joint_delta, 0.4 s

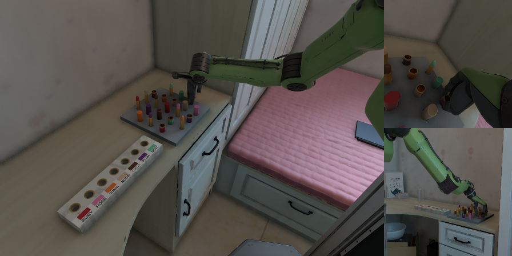R joints 5 36 79 -78 80, 430 -522 43, 0 0 -100, 14 -99 0, 12, tips 15 33 124, 24 59 126, 6 61 125, -10 40 64. Torso joints 767. Camera 370 276 601, 5 -74 -67, -99 -12 6

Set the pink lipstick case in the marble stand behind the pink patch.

R524507557382540488t501508498i499494498m500497499r500500495
